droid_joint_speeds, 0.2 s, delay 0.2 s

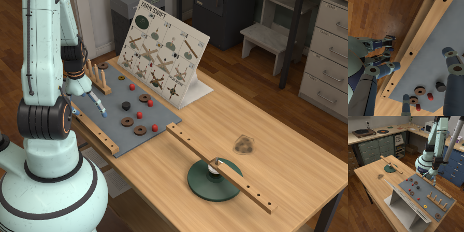R joints -32 16 142 -7 19 56, 252 162 77, -1 -1 -100, 96 -29 -1, 117, tips 0 -22 146, 77 44 143, -77 45 144. Torso joints 317. Base. Camera -504 -771 1039, 62 44 -65, 57 -82 -1

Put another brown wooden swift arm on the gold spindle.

[-0.03, 0.12, 0.02, -0.06, -0.14, 0.05, 0.25, 0.000, -0.187, 0.008, -0.114, -0.067, 0.012, 0.109, -0.067, 0.014, 0.000, 0.000, 0.000, 0.00]
